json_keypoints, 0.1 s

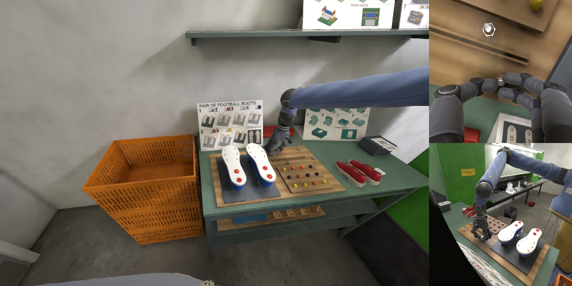R 873 -76 25, 0 0 -100, -69 73 0, 6, tips 0 -17 159, 15 17 161, -15 7 158. Base. Camera 138 28 638, 72 29 -64, 37 -93 0
{"arm": {"points": [873.3, -76.5, 145.3, 881.8, -86.0, 25.3, 863.9, -67.0, 25.4], "thumb": [0.0, -16.8, 158.5], "index": [15.2, 16.7, 160.7], "middle": [-15.2, 6.7, 158.3]}, "base": [0.0, 0.0, 0.000]}

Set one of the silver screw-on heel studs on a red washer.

{"arm": {"points": [867.6, -75.2, 176.1, 874.0, -82.4, 56.1, 860.2, -68.0, 56.1], "thumb": [0.0, -12.9, 156.2], "index": [15.2, 10.5, 158.1], "middle": [-15.2, 6.9, 158.4]}}
